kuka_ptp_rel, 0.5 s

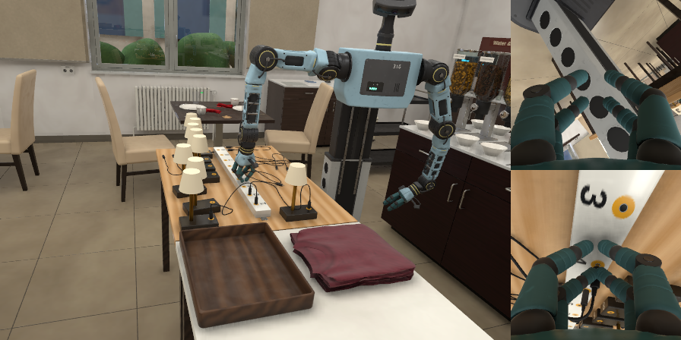R joints -41 103 -50 99 93 -13 69, 56 -554 852, -25 -5 -97, 43 -90 -7, 4, tips 18 -10 131, 19 10 131, -19 6 129, -19 -4 129. L joints -5 33 -98 33 7 51 -146, -26 224 667, -10 -77 -63, 66 -53 53, 17, tips 19 17 131, 19 -17 131, -19 -16 131, -19 17 131. Torso joints 861. Base. Camera 1550 -752 1465, -92 16 -36, 14 99 7

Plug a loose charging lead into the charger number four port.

R: PTP_REL {A1 -0.01, A2 -0.64, A3 -1.28, A4 -0.93, A5 1.88, A6 1.21, A7 -2.51}
R: GRIP(4.4)
R: SET_index({index_x 0.0, index_y 0.8, index_z 1.0})
R: SET_middle({middle_x 0.0, middle_y 27.2, middle_z 15.4})
R: SET_ring({ring_x 0.0, ring_y -30.9, ring_z 17.6})
L: PTP_REL {A1 0.00, A2 0.16, A3 0.02, A4 0.34, A5 0.02, A6 -0.22, A7 -0.06}
L: GRIP(17.6)
